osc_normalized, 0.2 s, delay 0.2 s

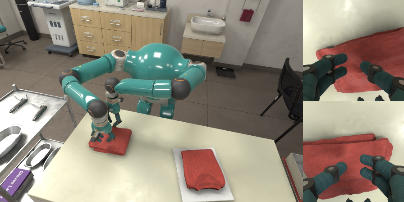R 536 -153 834, -14 -8 -99, 1 -100 8, 20, tips 0 -19 145, 12 18 147, -12 18 147. L 432 -158 836, 10 -8 -99, 35 94 -4, 20, tips 0 19 145, 12 -18 147, -12 -18 147. Base. Camera 1024 155 1545, -75 -14 -64, -22 97 5

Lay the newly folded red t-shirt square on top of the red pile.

[-0.007, 0.179, -0.013, -0.086, -0.025, -0.002, 0.51, 0.000, -0.015, 0.000, 0.000, 0.009, 0.000, 0.000, 0.013, 0.000, 0.004, 0.182, -0.014, -0.079, 0.000, -0.025, 0.50, 0.000, 0.013, 0.000, 0.000, -0.014, 0.000, 0.000, -0.013, 0.000, 0.000, 0.000, 0.000]
